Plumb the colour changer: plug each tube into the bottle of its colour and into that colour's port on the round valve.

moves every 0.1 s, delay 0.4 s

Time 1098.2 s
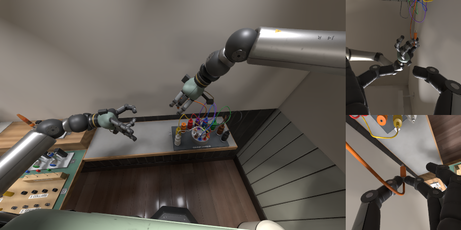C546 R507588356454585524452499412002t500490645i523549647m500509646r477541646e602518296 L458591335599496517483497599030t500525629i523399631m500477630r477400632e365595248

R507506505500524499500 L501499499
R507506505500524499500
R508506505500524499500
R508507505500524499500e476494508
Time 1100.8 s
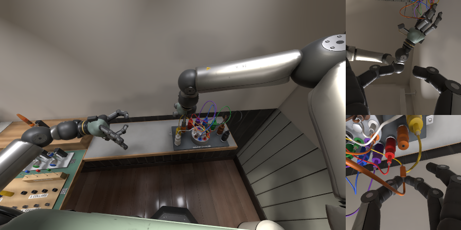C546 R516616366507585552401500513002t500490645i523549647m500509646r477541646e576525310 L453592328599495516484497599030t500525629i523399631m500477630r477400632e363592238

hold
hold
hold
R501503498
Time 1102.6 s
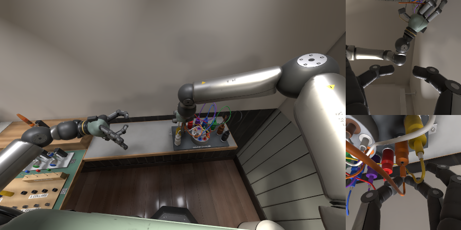C546 R515629367506586551401499513002t500490645i523549647m500509646r477541646e575533312 L453592328599495516484497599030t500525629i523399631m500477630r477400632e363592238

R501504498t500501500m500494499e497501501
Rm500493499e497502501
Rt500502500
R502503499t500503500m500492499
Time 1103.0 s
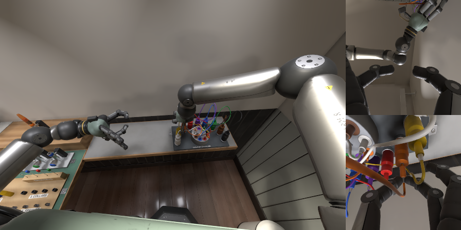C546 R515630367506586551401498513002t500490645i523549647m500509646r477541646e575534313 L453592329599495516484497599030t500525629i523399631m500477630r477400632e363592238

Rt500504499m500490497
Rt500506498m500489495
hold
R501503498
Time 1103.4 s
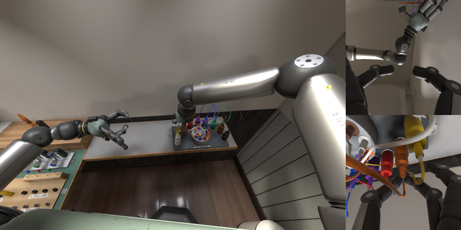C546 R515630367506585552401499513002t500489645i523549647m500509647r477541646e574534313 L453592329599495516484497599030t500525629i523399631m500477630r477400632e363592238

R501503496499500499500
R501502496
R501501497
hold
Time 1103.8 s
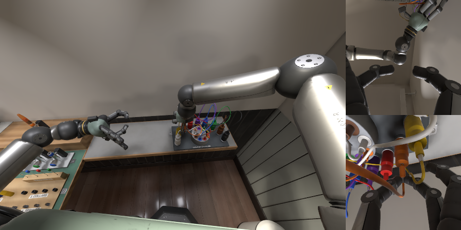C546 R515630367506585552401498513001t500489646i523549647m500508647r477541646e574534313 L453592329599495516484497599030t500525629i523399631m500477630r477400632e363592238

hold
hold
hold
hold
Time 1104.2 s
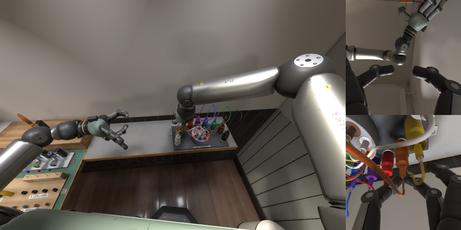C546 R515630366506586551401499513001t500489646i523549647m500508647r477541646e574533313 L453592329599495516484497599030t500525629i523399631m500477630r477400632e363592238

R501503497
R501505496
R501507496
R502508497
R502508498t500502499m500496498
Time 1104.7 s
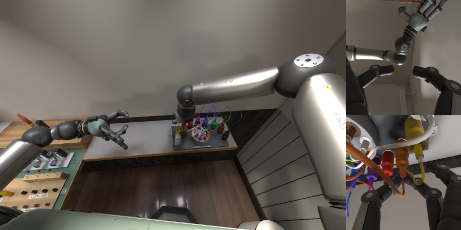C546 R515630366506586551401499513001t500489646i523549647m500508647r477541646e574533313 L453592329599495516484497599030t500525629i523399631m500477630r477400632e363592238

Rt500503499m500494497
Rt500504498m500492496
Rt500505498m500489495
hold
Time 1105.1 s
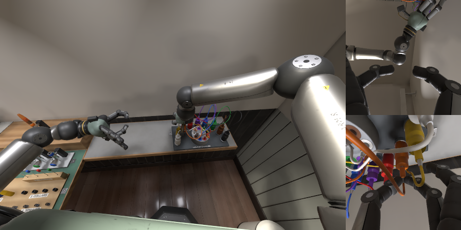C546 R515631366506585552401499513001t500489645i523549647m500509646r477541646e573534313 L453592329599495516484497599030t500525629i523399631m500477630r477400632e363592239

Rt500506498m500490496
R502504499
R502502500
R502500501
R502499500
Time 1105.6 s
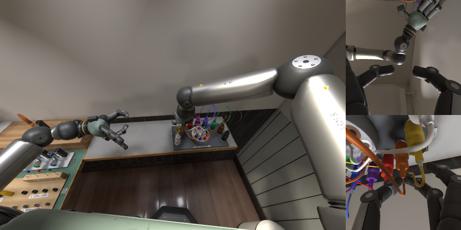C546 R515631366506585552401499513002t500490645i523549647m500509646r477541646e573534313 L453592329599495516484497599030t500525629i523399631m500477630r477400632e363592239

hold
R502500499t500501500m500496499
Rt500502501m500493499
hold
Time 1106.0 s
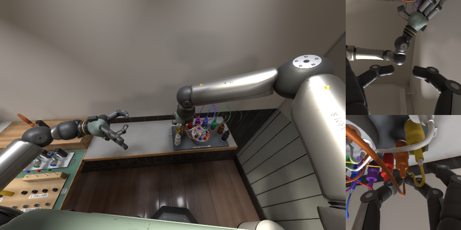C546 R515631366506586551401499513002t500490645i523549647m500509646r477541646e574534313 L453592329599495516484497599030t500525629i523399631m500477630r477400632e363592239

Rt500496500m500501499
Rt500492499m500506499
Rt500493497
R501500499t500493497m500506499
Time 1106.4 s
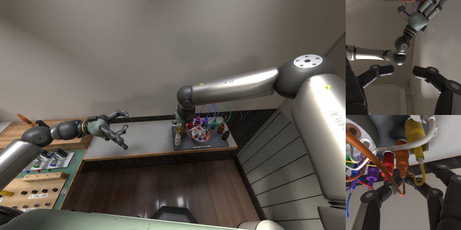C546 R515631366506586551401499513003t500489645i523549647m500509646r477541646e574534313 L453592329599495516484497599030t500525629i523399631m500477630r477400632e363592238

Rt500499499m500504500
Rt500501501m500501501
hold
Rt500502501m500499501
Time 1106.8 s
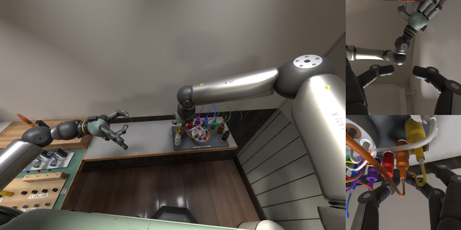C546 R515631366506586551401499513009t500485645i523549647m500512646r477541646e574534313 L453592329599495516484497599030t500525629i523399631m500477630r477400632e363592238

hold
Rm500499500
hold
hold
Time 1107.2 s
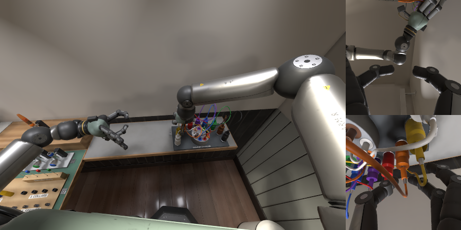C546 R515631366506586551401499513016t500482644i523549647m500516646r477541646e574534313 L453592328599495516484497599030t500525629i523399631m500477630r477400632e363592238

R501499499
R500498500
hold
R500499500
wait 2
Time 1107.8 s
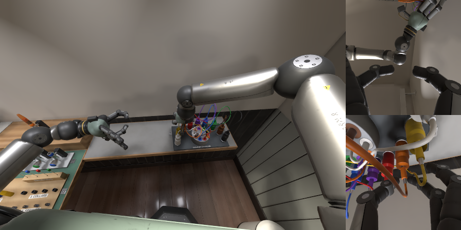C546 R515631366506586551401499513013t500484645i523549647m500515647r477541646e574534313 L453592328599495516484497599030t500525629i523399631m500477630r477400632e363592238

hold
Rt500507500i500492500m500492499
hold
Rm500493499
Rt500504500m500492498
Rt500506499m500491497
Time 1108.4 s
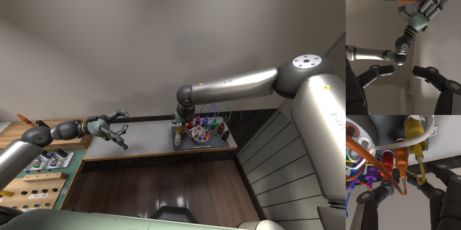C546 R515631366506586551401499513013t500484645i523549647m500515647r477541646e573534313 L453592328599495516484497599030t500525629i523399631m500477630r477400632e363592238

Rt500508499m500490497
Rt500510498m500489496
Rt500511496m500488495
R501500499t500511495
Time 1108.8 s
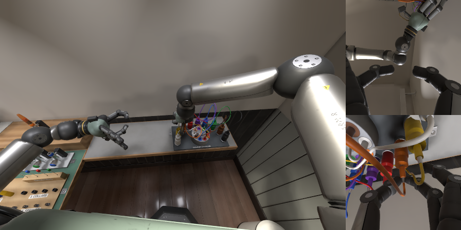C546 R515631366506586551401499513004t500488645i523541647m500510647r477541646e573534313 L453592328599495516484497599030t500525629i523399631m500477630r477400632e363592238

hold
hold
Rt500491500m500502500
Rt500489500m500503500
